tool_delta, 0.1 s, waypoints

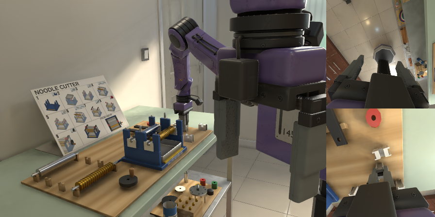R 82 422 1225, 0 100 0, 51 0 86, 19. L 99 138 268, 0 100 0, -46 0 89, 94. Base. Camera 456, -1 26 97, 100 4 0

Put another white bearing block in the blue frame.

R495491480501500500481 L500500500 B500500500
